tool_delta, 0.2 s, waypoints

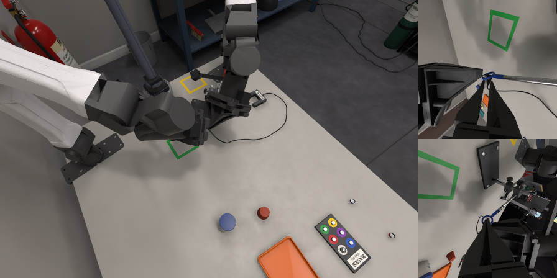R -63 465 304, 61 68 40, 18 -61 77, 2. L -30 470 301, -32 68 -67, 68 65 34, 13. Camera 584, -6 88 48, 100 6 0

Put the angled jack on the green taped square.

R500500500500500500498 L498501496500500500500
